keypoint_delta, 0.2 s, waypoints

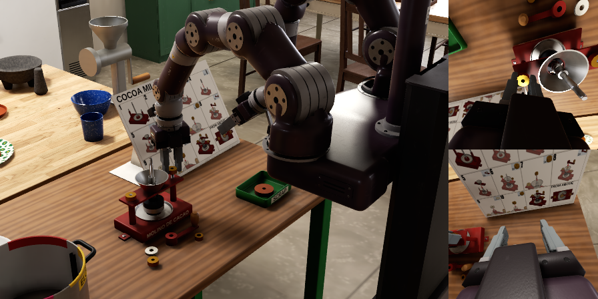R 23 739 1609, -57 70 43, 61 1 80, 70. L -138 791 1446, 1 100 0, -91 1 -41, 25. Base. Camera 1786, 0 45 89, 100 0 0

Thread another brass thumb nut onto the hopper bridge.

R500500500 L500505500510500504492500496 B500500500
